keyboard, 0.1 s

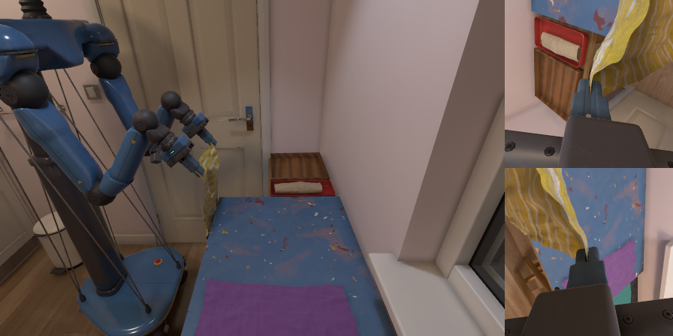R -194 422 751, 62 78 -4, 78 -62 -4, 2. L -180 422 986, 62 79 -3, -78 62 4, 2. Base. Camera 1504, -2 48 87, 100 5 0

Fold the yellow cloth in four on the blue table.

R> d10 f1 s1 L> d9 f1
